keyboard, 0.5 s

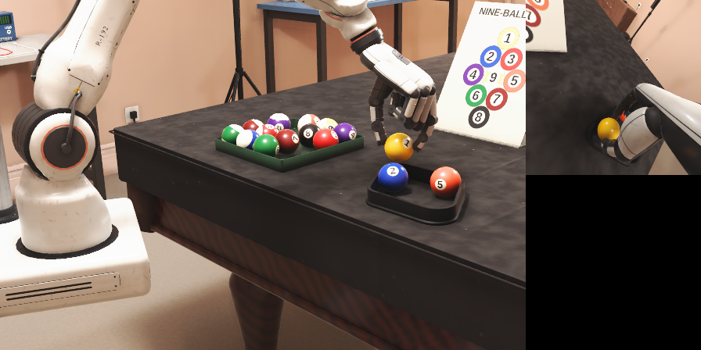R 249 444 1507, -10 99 3, 93 11 -35, 30, tips 22 32 176, 21 102 178, 9 64 89, -14 60 80, -31 60 72. Camera 534, -1 32 95, 100 5 0

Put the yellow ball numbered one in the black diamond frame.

> a1 f32 s1 x15
